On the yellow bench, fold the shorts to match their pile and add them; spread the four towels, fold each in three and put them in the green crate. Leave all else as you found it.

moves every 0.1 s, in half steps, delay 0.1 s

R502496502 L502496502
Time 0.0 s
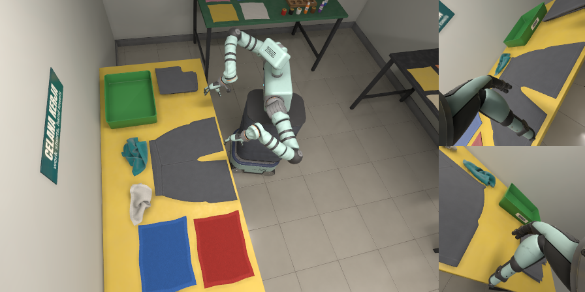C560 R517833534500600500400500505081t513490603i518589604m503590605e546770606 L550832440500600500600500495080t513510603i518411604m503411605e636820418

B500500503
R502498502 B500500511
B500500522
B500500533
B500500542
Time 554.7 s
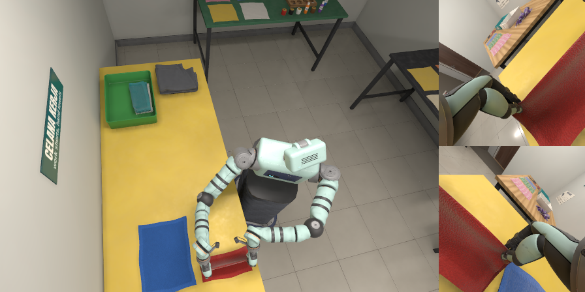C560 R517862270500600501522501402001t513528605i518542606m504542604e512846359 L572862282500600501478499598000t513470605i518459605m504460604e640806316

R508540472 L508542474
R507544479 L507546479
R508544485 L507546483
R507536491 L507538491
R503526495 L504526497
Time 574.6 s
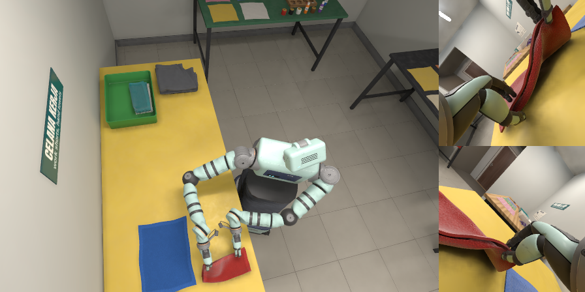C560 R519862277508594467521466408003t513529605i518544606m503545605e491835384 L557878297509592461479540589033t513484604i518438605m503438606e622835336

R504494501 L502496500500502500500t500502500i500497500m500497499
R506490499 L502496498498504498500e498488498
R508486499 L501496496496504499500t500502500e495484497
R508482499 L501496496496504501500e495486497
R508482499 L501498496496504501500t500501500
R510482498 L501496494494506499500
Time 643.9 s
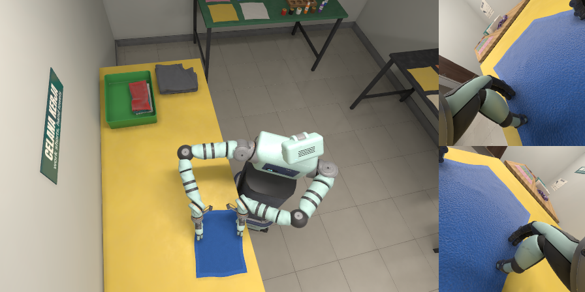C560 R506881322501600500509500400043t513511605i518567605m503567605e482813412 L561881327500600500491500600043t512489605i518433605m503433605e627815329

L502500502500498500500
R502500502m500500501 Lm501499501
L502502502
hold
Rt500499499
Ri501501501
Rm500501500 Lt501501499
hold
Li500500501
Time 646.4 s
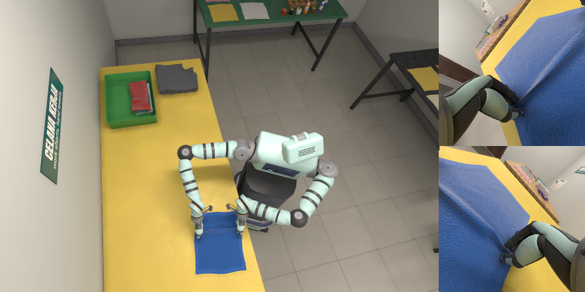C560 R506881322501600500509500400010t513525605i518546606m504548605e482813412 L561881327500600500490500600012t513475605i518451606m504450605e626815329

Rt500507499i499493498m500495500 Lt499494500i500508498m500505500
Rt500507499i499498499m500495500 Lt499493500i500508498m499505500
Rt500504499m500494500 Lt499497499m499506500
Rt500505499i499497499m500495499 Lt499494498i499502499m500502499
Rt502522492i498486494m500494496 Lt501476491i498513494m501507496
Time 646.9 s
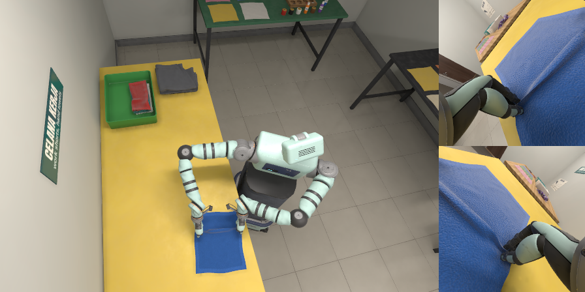C560 R506881322501600500509500400003t512527606i518543606m504543606e482813411 L561881327500600500490500600004t514473606i518458605m503455606e626815329

Rt505538481i497476487m501489492 Lt504461481i497522488m501512493
Rt507547470i495470480m501485489 Lt506452470i497528481m501516491
Ri494472481
Rm502486491 Li497529481
Lt506456470
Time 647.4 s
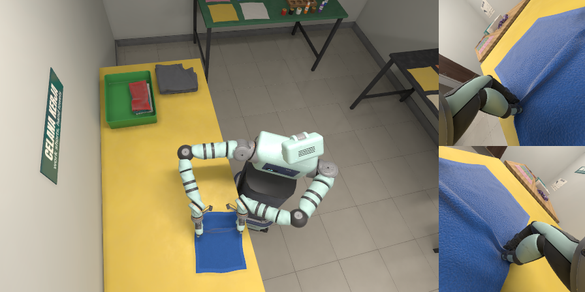C560 R506881322501600500509500400000t512529605i518541605m503541605e482813411 L561881327500600500490500600000t514470605i518459605m504459605e626815329

Ri495470480
Rm502485491 Lt506456470
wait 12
R502488498 L502490500500502500500
R501474496500500502500 L504476497
R502460488 L504462489i495530480
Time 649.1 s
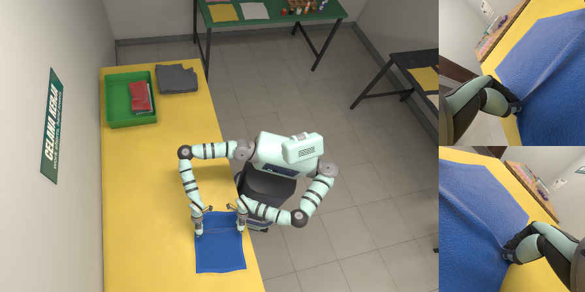C560 R506880321500600500509500400000t512530605i518542605m503541605e482813411 L561880327500600500491500600000t514469605i518458605m504460604e627814329

R505450481 L505452481
R506450473 L504450475
R507454466 L505454467
R506460463 L506460463
R506462461498500500500 L505460459
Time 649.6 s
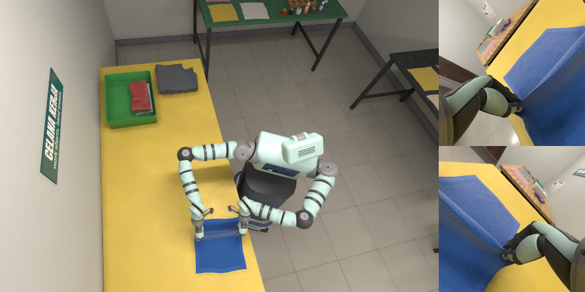C560 R506868314500600501509501400000t512530605i518542605m503541605e483810407 L562868320500600500491500600000t514469605i519458605m504460604e630807326

R505462459 L505462459
R505464457 L505466457
R506470454 L506472454
R506474452 L506476452
R506482450 L506484450
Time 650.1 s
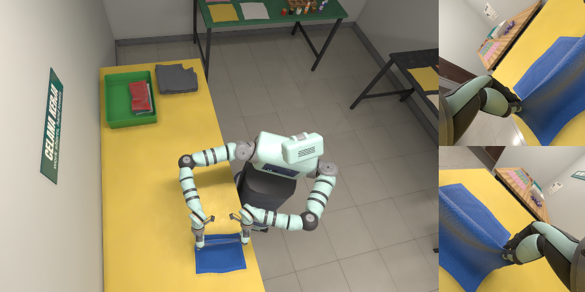C560 R508859301500600500509500400000t512530605i518542605m503541605e485812397 L563859307500600500491500600000t514469605i519458605m504460604e634804323

R505490448 L507490448
R505494448 L507494446
R507498448 L505496448
R508506450 L506506450
R506514452 L506516452
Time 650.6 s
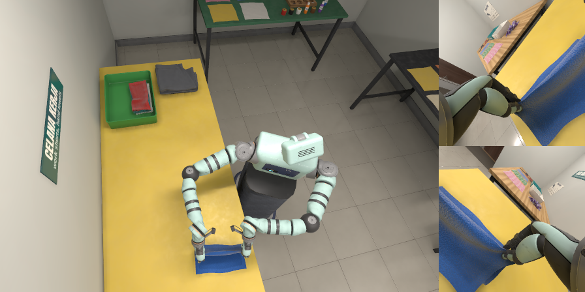C560 R509858286500600500509500400000t512530605i518542605m503541605e491816383 L564858292500600501491500600000t514469605i519458605m504460604e637806322

R505524457 L505526457
R506532463 L506532463
R505538469 L507538468
R504540473 L506542473
R504544477 L504544477
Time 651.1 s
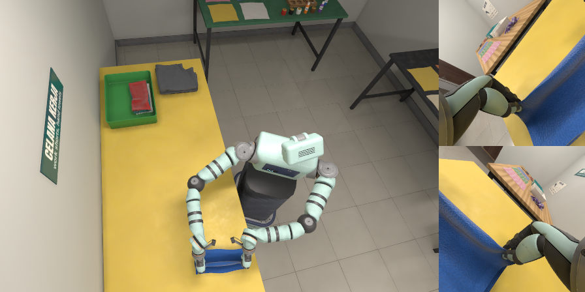C560 R510867275500600500509500400000t512530605i518542605m503541605e499821372 L565868280501600501491499600000t514469605i519458605m504460604e636812323

R505546481 L503544483
R502538489 L502536489
R501524496 L503526495
R502510500 L504512499
hold
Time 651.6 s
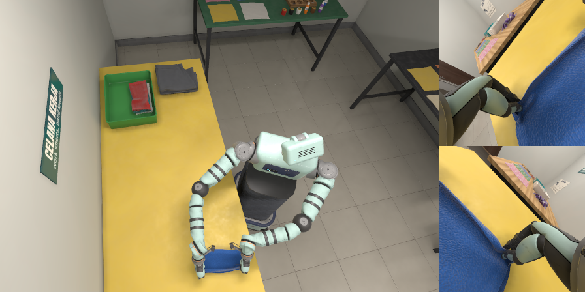C560 R510878270500600500509500400000t512530605i518541605m503541605e504827367 L565878276500600500491500600000t514469605i519458605m504460604e633819325

Rm502485490
hold
Rt507544472i495471480 Lt505457472i495529481
R504498499t505532484i497482490m501495495 L504498499t502469484i497518490m500503497
R504498497t501504497i500507500m500513499 L506498497t499497497i499494499m500485501
R505496495t500483500i500522501m500524500 L505496495t498519500i500477500m500473501
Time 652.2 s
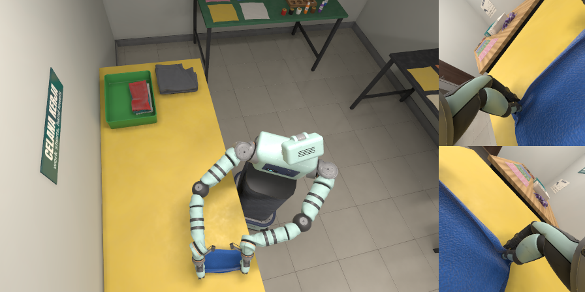C560 R510878270500600500509500400000t512530605i518542606m504543605e505828367 L565878276500600500491500600000t514469605i518457606m503460604e633820325

R505494491t501479500i500523500m500521500 L507496493t498523500i499478500m500475501
R502494489t501476500i499523499m500517500 L505496491t499525500i499478499m500481500
R505494491t500489500i499511499m500507500 L505494491t499518498i499490499m500493500
R505494493t500497499i499503499 L505494493t500512497i500497499m500498500
R503492493t500501500i500499500 L505494493t500507498i500501500m500501500
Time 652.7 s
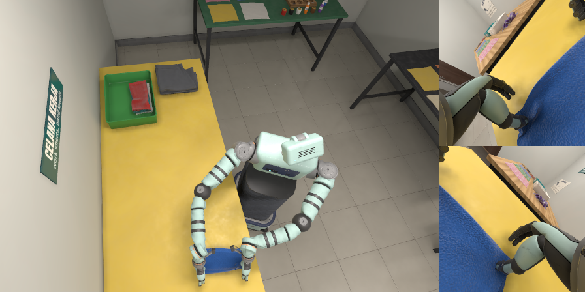C560 R511878267500600500509500400047t513509605i518569605m504568605e507827364 L566878273500600500491500600049t513493604i517431605m503431605e632819326

R505492491t500502500 L503494491t500501500
R505494491 L503494491t500494501
R503494491 L505494491t500492502
R503492491 L505492491
R505492493 L505492493
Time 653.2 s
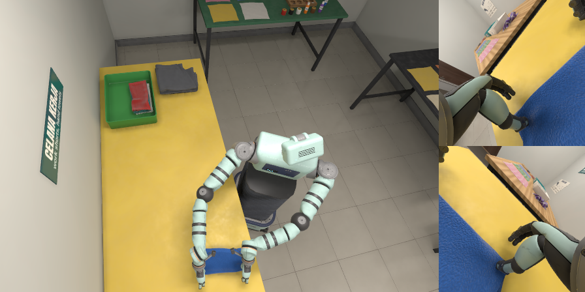C560 R511877264500600500509500400044t513511604i518568605m504568605e511827361 L566877270500600500491500600047t513492604i517432605m503432605e631819327

R505492493 L505494493
R505494493 L505494493t500499500
R503494493 L505494493
R503494495 L505494495
R504494497 L504494497
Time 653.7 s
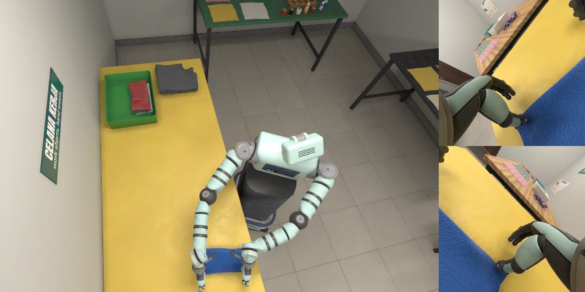C560 R511877261500600500509500400044t513511604i518568605m504568605e515826357 L566877267500600500491500600044t513489605i517432605m503432605e629819328

hold
L505496503
hold
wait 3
R505494507 L507496507
hold
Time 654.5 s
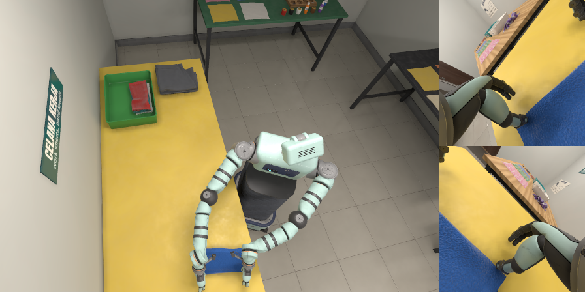C560 R511877260500600500509500400044t513511604i518568605m504568605e516826356 L566877266500600500491500600044t513489605i517432605m503432605e628819329

hold
R503496504502500500500
hold
R505492505 L505494503
R505480507498500500500 L505480505498500500500
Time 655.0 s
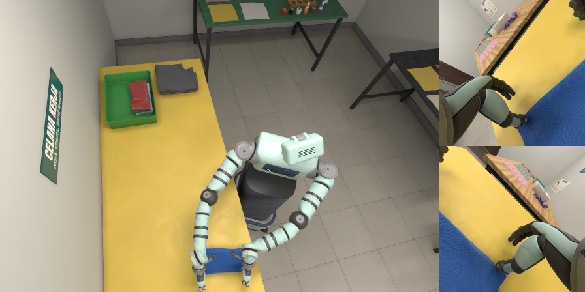C560 R511877261500600501509501400044t513511604i518568605m504568605e516825356 L566877266500600500491500600044t513489605i517432605m503432605e628819328

R502466510496500501500 L506464509496500501500
R501448520492500499500 L504448522492500501500
R500440535488502500500 L502440534490500500500
R498448551488502500500e435484560 L500448551488500500500e520472485
R497460565488500498500 L498462563486500498500e514474489
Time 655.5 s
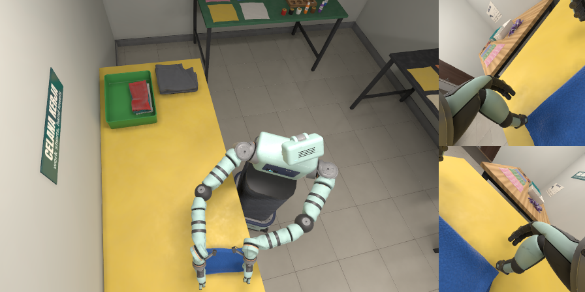C560 R511867264500600495509495401044t513511604i518568605m504568605e506823364 L566867270500600494491506599044t513489605i517432605m503432605e634814324

R498472571488498498500 L499472569488500498500
R498480571486498498500 L498480573488498498500
R498490573485500496500 L498492573486498498500
R499500575485500496500 L497502576486500498500
R496510574483500497500 L497510576484500499500
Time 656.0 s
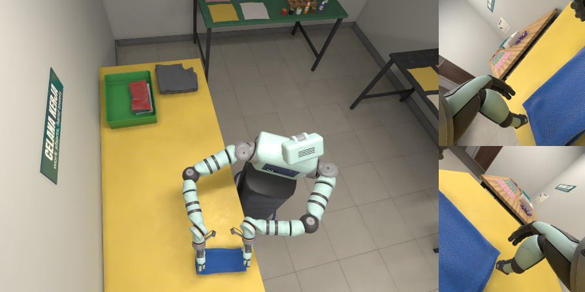C560 R509861283501598481509481402044t513511604i518568605m504568605e490820386 L565860288501598480491520598044t513489605i517432605m503432605e636809322

R498516569484500499500 L498516569484500499500
R499518555488498498500 L499518555488500498500
R500514538492498499500 L500516538494500499500
R501506520 L501508518
L501500506500498500500
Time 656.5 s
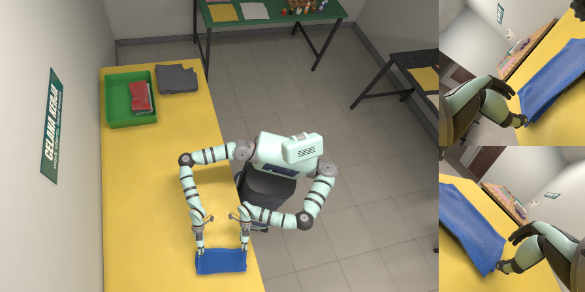C560 R508865298502595468509468406044t513511604i518568605m504568605e484820404 L563865304502595468492532594044t513489605i517432605m503432605e631811325

hold
L504496501
hold
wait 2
R502498500
R502498498 L500496500
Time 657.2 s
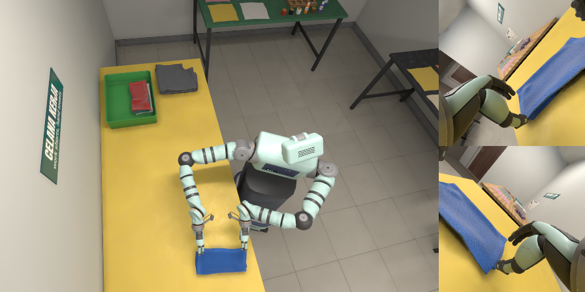C560 R508865299502595468509468406044t513511604i518568605m504568605e484820405 L563865304502595468491532594044t513489605i517432605m503432605e630811326

hold
hold
hold
R511490496502496500500t500495500i500505500m500504500 L512490498498502500500t500506500i500494500m500494500
R522484488508490501500 L521484494498504500500t500508500i500492500m500492500
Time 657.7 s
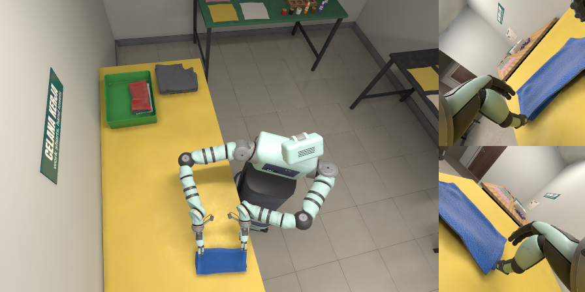C560 R508865298503595468509468406044t513511604i518568605m504568605e484820405 L563865304502595468491533594044t513489605i517432605m503432605e630811326

R535482480512484502500m500504500 L536476488498506500500
R546484474514478502500 L550470481498508498500
R550488471515478504500 L555470479498510498500
R550492471515478504500 L557470478498508500500
R550500471513478504500 L559472478498508500500e565476477
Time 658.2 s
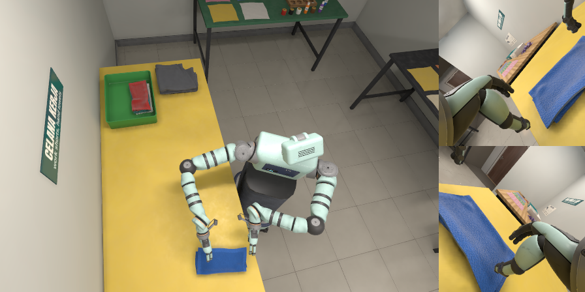C560 R519862292505598481526481406053t513506604i518572605m504573605e487818393 L575859299500594465498535594060t513497605i517425605m503424605e642806319

R552508471511480504500 L559474476498510498500
R550514473511482504500 L559476476498510498500
R549518476511484504500 L561478476498510500500
R541520479509484505500 L561480478498510500500
R532520483509484505500 L561482479498508500500
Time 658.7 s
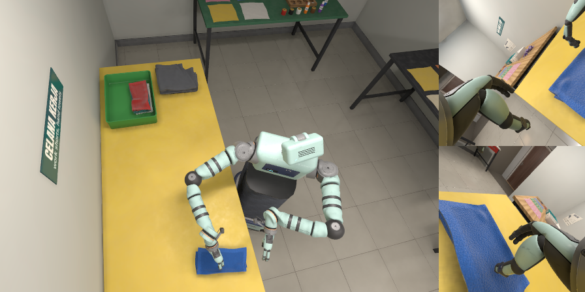C560 R532867284504600493544493411054t513506604i518572605m504573605e494822378 L591853292497593464508537593060t513497605i517425605m503424605e662801314

R521518490507488505500 L564482481496508501500
R513516496505492503500 L564484485496508501500
R508516499502494502500 L565486487498508498500
R504516501 L565488487498508498500e573488514
R504514501500498500500 L565488487496506501500e574488518
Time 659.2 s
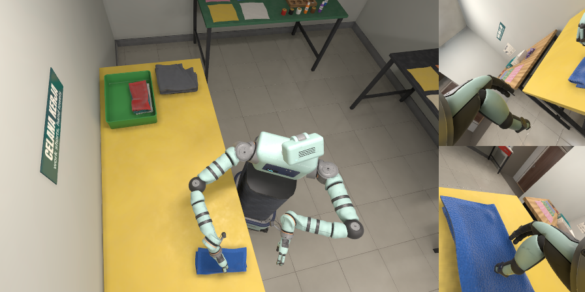C560 R536873282501600499553499415054t513506604i518572605m504573605e500825371 L609849287494592461515539591060t513497605i517425605m503424605e684799315

R504514499 L565488489496506501500e573492522
R502514500500498502500 L567490491496506501500e576494528
R500512502 L565492491498506500500e574492532
R503510504 L552494493498506500500
R502506502 L536496498498504500500
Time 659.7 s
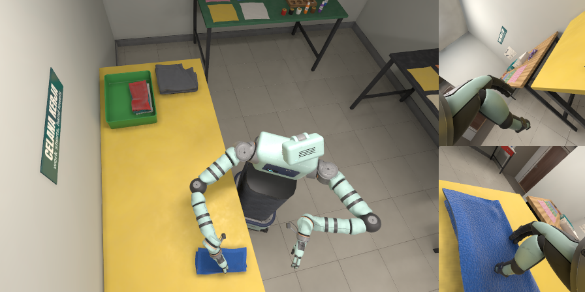C560 R537877282500600499554499416054t513506604i518572605m504573605e501827371 L626847284490591459521542588060t513497605i517425605m503424605e706795322

R500502502 L518496499
hold
hold
L500496502
hold
hold
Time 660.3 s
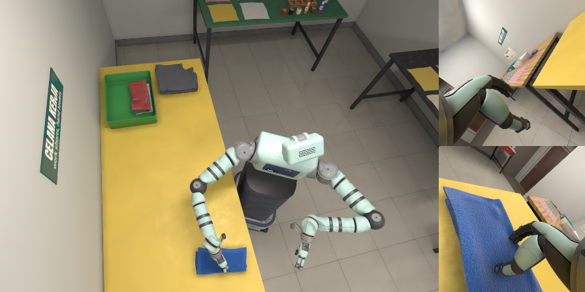C560 R537878282500600499554499416054t513506604i518572605m504573605e501828371 L630847284490591459522542588060t513497605i517425605m503424605e711795325

L498498502
R498498502
hold
hold
hold
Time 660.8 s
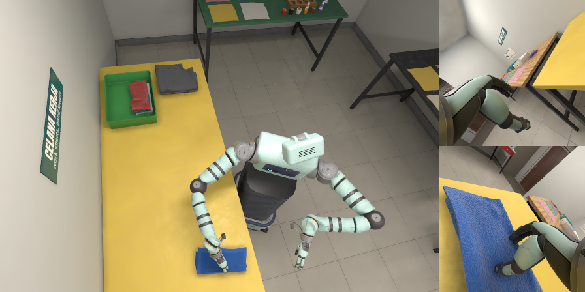C560 R536878282500600499554499416054t513506604i518572605m504573605e501828371 L630847284490591459522542588060t513497605i517425605m503424605e711795325

hold
hold
R500500502
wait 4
R500500502
hold
hold
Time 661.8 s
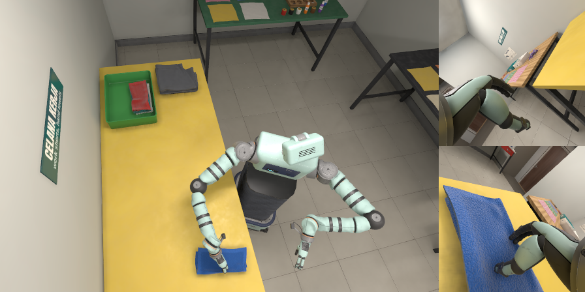C560 R536879282500600499554499416054t513506604i518572605m504572605e501828371 L630847284490591459522542588060t513497605i517425605m503424605e711795325

hold
R500500502
Rt499499500
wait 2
R503500506m499501500
R504500510502506500500
R507498515502514500500
R510498523500518500500m500501500
R511498529500520500500t501500500
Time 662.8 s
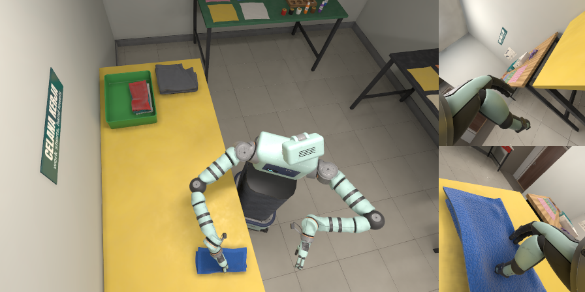C560 R537879283500600500550500413054t512506604i518573605m503573605e500828372 L629847284490591459522542588060t513497605i517425605m503424605e711795325

R513500528502522500500
R513500528502522500500m501500500
R513498530500522500500t502499500
R514498532500522500500
R516500532502522500500m500500501
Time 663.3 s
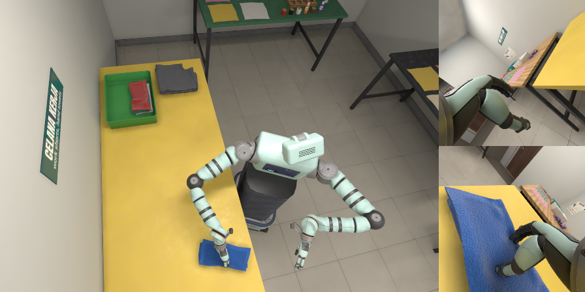C560 R540879291500600500531500405054t512506604i518573605m503573605e496826377 L630847284490591459522542588060t513497605i517425605m503424605e711795325

R514500532502522500500i500499500m500500501
R514500532500522500500
R514500532500522500500
R513500530502522500500
R513500530502522500500
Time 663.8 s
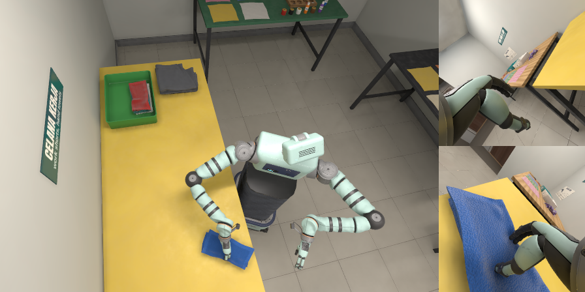C560 R543879299500600500510500401054t513506604i518573605m503573606e494827380 L630847284490591459522542588060t513497605i517425605m503424605e711795325

R516500532502522500500m500499500
R516500532500522502500
R516500534500522500500t501498500
R514500534502522500500
R514500534502522500500
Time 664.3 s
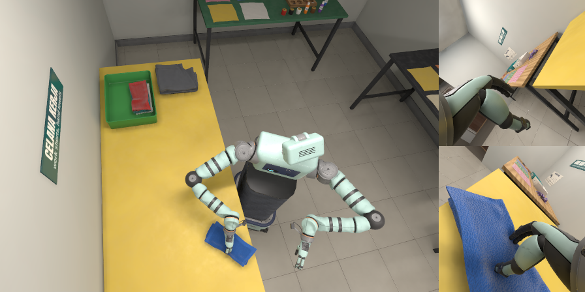C560 R547879307500600500489500401054t513506604i518573605m503573605e494828381 L630847284490591459522542588060t513497605i517425605m503424605e711795325

R516500536500522500500
R516500536500524500500
R516500536502524500500
R516500536502522500500i500498500
R518500537502522500500
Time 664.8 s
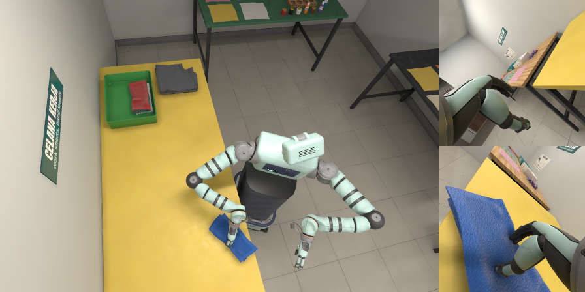C560 R551879316500600500468500405054t513506604i518573605m503573605e496831380 L630847284490591459522542588060t513497605i517425605m503424605e711795325

R518500537500522500500
R517500538500522500500
R517500540502520500500i500499501
R517500540502520500500m500500499
R517500540502522500500
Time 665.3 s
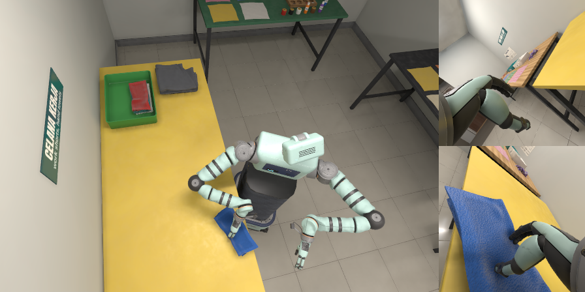C560 R555879326500600500449500414054t513506604i518572605m503572605e498833377 L630847284490591459522542588060t513497605i517425605m503424605e711795325

R519500539502522500500
R519500539500520500500
R513500528500514500500
Rt500498501i499499500m500500501
Ri499499499
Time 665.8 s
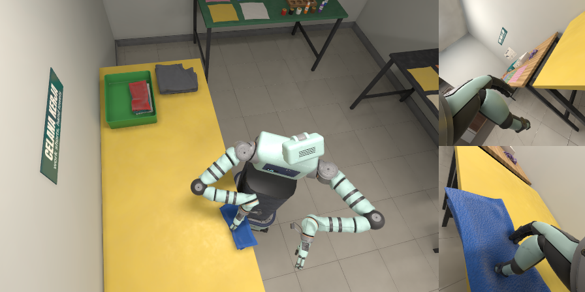C560 R559879335500600499435500424054t513506604i518572606m503572604e502833372 L630847284490591459522542588060t513497605i517425605m503424605e711795325

hold
Rt500506500m500498500
Rt501519497i500491500m500494499e504524510 B500501499
Rt502532493i500483499m500490499 B502510489
Rt502531491i500480497m500487498 B505524473
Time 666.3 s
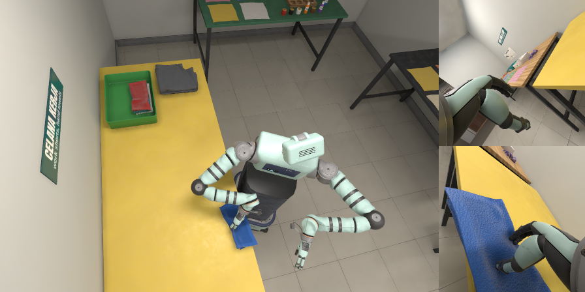C560 R559879335501600500434500425041t513515605i517569605m503569605e503834372 L629847284490591459522543588060t513497605i517425605m503424605e711795325

Rt501517495m500488499 B507536460
R511498496502500502500t499502500i500493499 B508540457
Rt499496502i500497500 B506533464
Rt499496502i500499500m500497500 B503519479
Rt499496502m500498501
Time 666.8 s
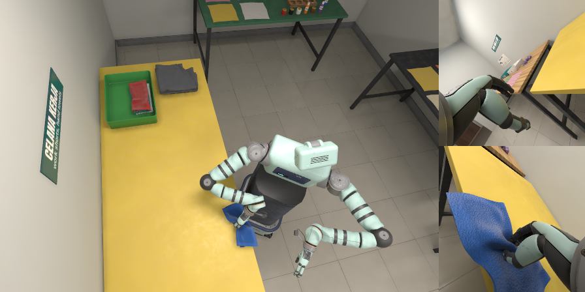C560 R565879335499600501424500434013t514530602i517556604m503557604e512835381 L628847274483591461533542584060t513497605i517425605m503424605e713795306

R488500512t499497502i500501501
Rt499497501
hold
Rm500499500
Rt500498501
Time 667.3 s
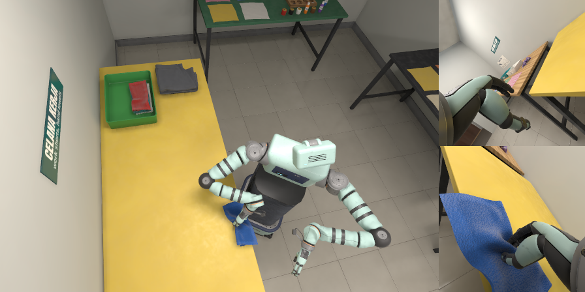C560 R563879337500600500424501435017t513527603i517556605m503556605e513835382 L626847276484591461534543584060t513497605i517425605m503424605e712795305

hold
Ri500501500
hold
R500496502t499496500m500501500
Rt497483500i500515500m500514500
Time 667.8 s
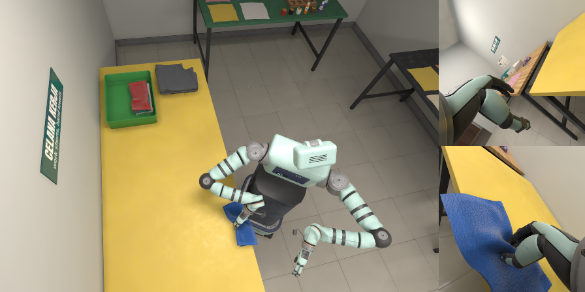C560 R563879336500600501424501435018t513526604i517556605m503555605e513835381 L626847275484591461534542584060t513497605i517425605m503424605e713795305

Rt497480501i500518501m500516501
Rt498483500m500516500
Rm500509500
hold
hold
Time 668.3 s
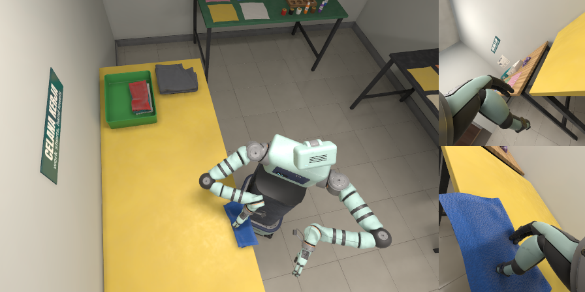C560 R563879336500600501424501435053t510507604i517573606m503572605e513834381 L626847275484591461534543584060t513497605i517425605m503424605e713795305

hold
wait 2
R500488500e495454483
R500474498e492396463 L501498504
R497456496t500499500e498372462 L499500506498498500500
R499446494500500500500e500402478 L497500509496498501500
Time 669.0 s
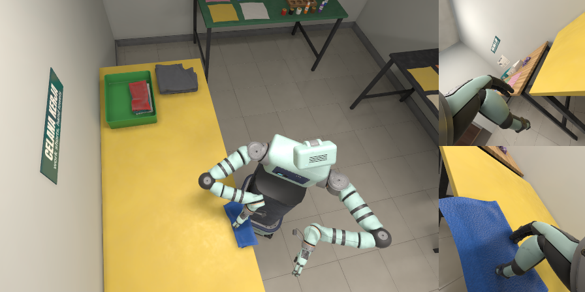C560 R563876336500600500424500435056t510505604i517574606m503574605e512823377 L626847276484590460534543584060t513497605i517425605m503424605e712795305

R501456492495492505500 L497500509
R501474494491490508500 L497500507498500502500
R500490498494494503500
R500496502498498500500
hold
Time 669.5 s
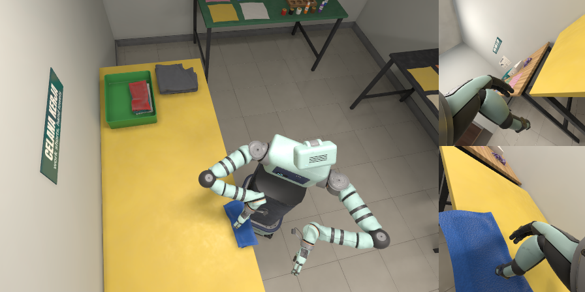C560 R563868334497600496428495431057t510505604i517574606m503574605e512810374 L625848277483589459533545583060t513497605i517425605m503424605e711796304

R502498502
hold
R500496500498498500500t503498500i501501499m500502500
R501492494494496503500 L497500507
R501490484493492505500 L491506510498500500500
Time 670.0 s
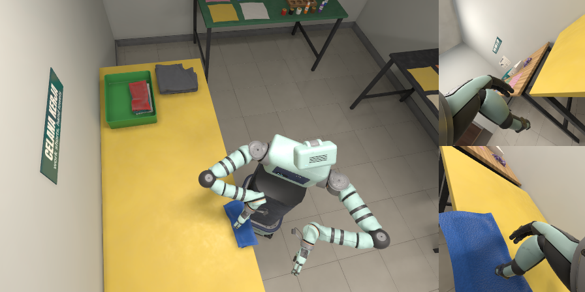C560 R563868333497600495429494430058t511504604i518574605m503575605e512810375 L625848277483589459533545583060t513497605i517425605m503424605e711796304

R502486473488486510500i500501500 L488510514
R503482467484484513500 L487512516498500500500
R502482465484482511500 L487512516498500502500
R502484463484482511500 L487512516496500503500
R502482463482482511500 L485512517
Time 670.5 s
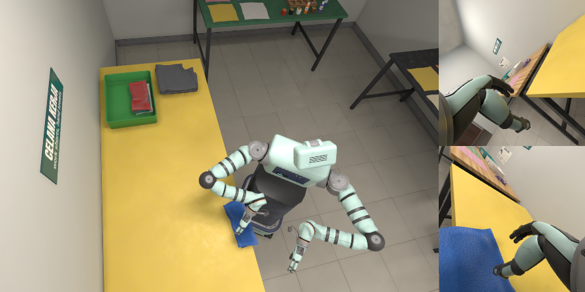C560 R563864324489598481440478423060t513503604i518576605m503576605e513812374 L622851280482589457532547582060t513497605i517425605m503424605e707800302

R502482465482482511500 L485512517498500500500
R502484465482482513500 L487512516498500500500
R502484465482482513500 L487514516498500500500
R502482465484482511500 L487514516496500501500
R501484467484482511500 L489512516e477514496
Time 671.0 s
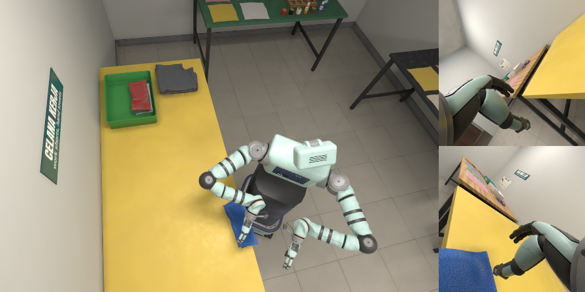C560 R563860312483591463458459419060t513503604i518576605m503576605e513814374 L617856284482587455532549581060t513497605i517425605m503424605e701806300

R500486474487486508500 L490508512
R501490484491492506500 L491504510
R501494494494496503500
hold
hold
